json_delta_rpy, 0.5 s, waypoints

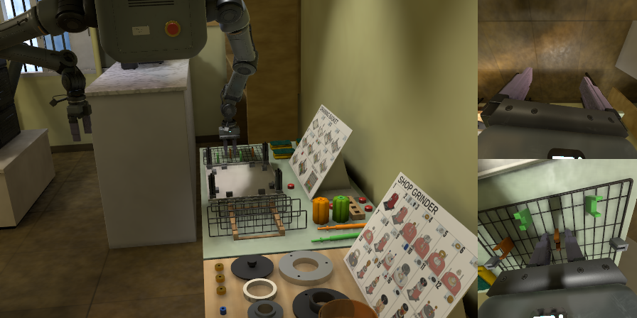R 496 -305 30, -1 0 -100, 10 99 0, 30. L 251 310 251, 0 0 -100, 96 -28 0, 94. Base. Camera -1559 19 742, 93 -16 -34, -19 -98 -4

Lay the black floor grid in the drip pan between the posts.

{"right": {"position": {"x": 0.0, "y": 0.0, "z": -8.0}, "rotation": {"roll": -0.2, "pitch": -0.8, "yaw": 0.5}}, "left": {"position": {"x": 0.1, "y": -0.7, "z": 0.1}}, "base": {"forward": -0.1, "left": -0.3, "turn_left": 0.0}}
